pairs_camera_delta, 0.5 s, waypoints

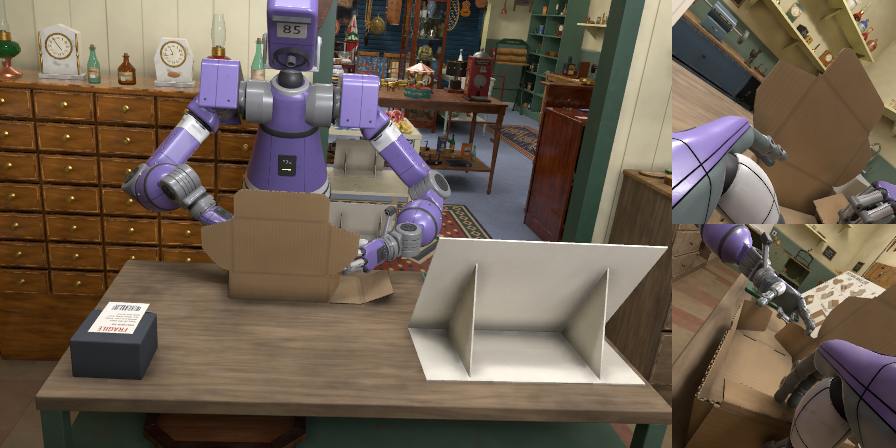R -224 85 1418, 11 95 30, 97 -4 -25, 41, tips 15 19 125, 23 73 126, 6 77 125, -10 40 65. L -15 75 1418, -99 11 1, -2 -27 96, 96, tips 16 10 124, 23 -100 126, 6 -103 125, -10 -40 66. Base. Camera 630, 7 -94 -33

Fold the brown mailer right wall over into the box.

R: position x=+0 y=+0 z=+0 rotation rx=+0.0 ry=+0.0 rz=+0.1 grip=-2 thumb thumb_x=+0 thumb_y=+1 thumb_z=+0 index index_x=+0 index_y=+0 index_z=+0 middle middle_x=+0 middle_y=-2 middle_z=+0 ring ring_x=+0 ring_y=+0 ring_z=+0 | L: position x=+0 y=+3 z=+0 grip=-26 thumb thumb_x=+0 thumb_y=-15 thumb_z=+1 index index_x=+0 index_y=+10 index_z=+0 middle middle_x=+0 middle_y=+12 middle_z=+0 ring ring_x=+0 ring_y=+0 ring_z=+0 | base forward=+0 left=+0 turn_left=+0.0
